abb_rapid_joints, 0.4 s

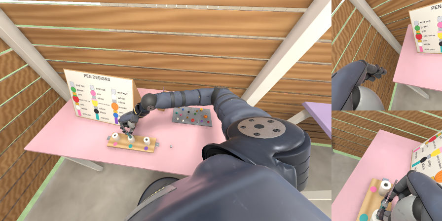R joints 53 44 -71 116 62 -50 33, 438 -27 109, -22 29 -93, 76 65 3, 0, tips 16 35 124, 16 56 126, 6 45 63, -10 43 56, -22 42 51. L joints 102 76 -60 116 87 -98 38, 445 354 442, 0 0 -100, -100 0 0, 96, tips 15 12 123, 21 -106 124, 4 -106 125, -13 -107 122, -28 -104 102. Torso joints 720. Base. Head -34 52. Camera 113 -42 624, 51 -35 -79, -56 -83 0
T_ROB_R: MoveAbsJ [52.5,44.1,-71.4,116.3,61.7,-50.0,33.2], vmax, fine, tool0;
T_ROB_R: g_MoveTo 0.2;
T_ROB_R: Set_thumb [15.9,35.4,124.2];
T_ROB_R: Set_index [16.2,56.0,125.7];
T_ROB_R: Set_middle [6.3,45.3,63.1];
T_ROB_R: Set_ring [-10.1,43.4,55.7];
T_ROB_R: Set_little [-21.7,41.6,51.0];
T_ROB_L: MoveAbsJ [102.4,76.1,-60.1,115.6,87.5,-97.9,37.9], vmax, fine, tool0;
T_ROB_L: g_MoveTo 96.0;
T_ROB_L: Set_thumb [15.1,12.0,123.1];
T_ROB_L: Set_index [21.1,-105.7,124.2];
T_ROB_L: Set_middle [4.0,-106.2,125.3];
T_ROB_L: Set_ring [-12.5,-106.9,121.5];
T_ROB_L: Set_little [-28.1,-104.4,102.2];
Set_torso [719.7];
Set_base [0.0,0.0,0.0];
Set_head [-34.1,51.8];

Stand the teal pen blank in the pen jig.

T_ROB_R: MoveAbsJ [50.3,43.6,-72.3,114.3,60.0,-47.7,32.0], vmax, fine, tool0;
T_ROB_R: g_MoveTo 0.3;
T_ROB_R: Set_thumb [18.0,49.3,119.8];
T_ROB_R: Set_index [18.5,41.6,120.4];
T_ROB_R: Set_middle [6.3,45.3,63.0];
T_ROB_R: Set_ring [-10.2,43.7,55.4];
T_ROB_R: Set_little [-21.3,41.6,51.0];
